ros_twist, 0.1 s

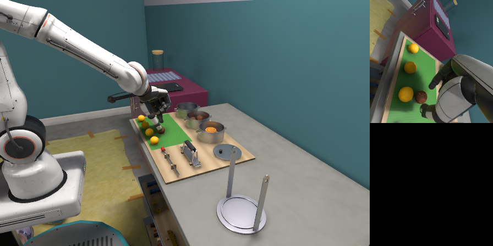R 513 175 63, 34 -7 -94, 32 95 4, 25, tips 22 34 176, 22 99 178, 9 62 105, -14 57 94, -30 56 85. Base. Camera 348 -704 508, 27 85 -45, 95 -30 0

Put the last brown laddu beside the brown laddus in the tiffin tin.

twist: {linear: {x: 0.001, y: -0.001, z: -0.051}, angular: {x: 0.00, y: 0.00, z: 0.00}}
gripper: {position: 0.025}
thumb: {thumb_x: 0.000, thumb_y: 0.000, thumb_z: 0.000}
index: {index_x: 0.000, index_y: 0.000, index_z: 0.000}
middle: {middle_x: 0.000, middle_y: 0.000, middle_z: 0.000}
ring: {ring_x: 0.000, ring_y: 0.000, ring_z: 0.000}
little: {little_x: 0.000, little_y: 0.000, little_z: 0.000}
cmd_vel: {linear: {x: 0.000, y: 0.000}, angular: {z: 0.00}}
